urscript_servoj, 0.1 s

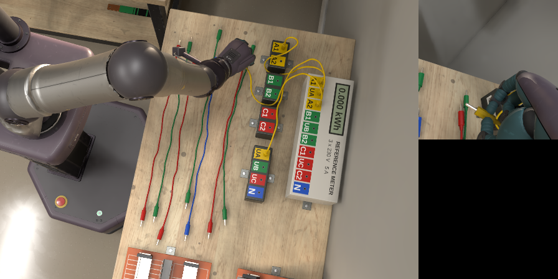R joints -13 53 16 112 -44 -28 -3, 457 310 94, 15 15 -98, 37 91 20, 0, tips 18 36 106, 19 56 108, 7 45 63, -10 43 56, -22 42 51. Torso joints 795. Base. Camera 540 -175 1435, -7 19 -98, 96 28 -2
servoj([-0.2201, 0.9197, 0.2851, 1.9479, -0.7706, -0.4814, -0.0605])
rq_move(255)
set_thumb([0.018, 0.036, 0.106])
set_index([0.019, 0.056, 0.108])
set_middle([0.007, 0.045, 0.063])
set_ring([-0.010, 0.043, 0.056])
set_little([-0.022, 0.042, 0.051])
set_torso([0.795])
set_base([0.000, 0.000, 0.0000])

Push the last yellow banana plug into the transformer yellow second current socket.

servoj([-0.2341, 0.9126, 0.2247, 1.9139, -0.9325, -0.6581, -0.2963])
rq_move(254)
set_thumb([0.022, 0.061, 0.087])
set_index([0.025, 0.032, 0.087])
set_middle([0.007, 0.044, 0.063])
set_ring([-0.010, 0.044, 0.055])
set_little([-0.021, 0.041, 0.051])
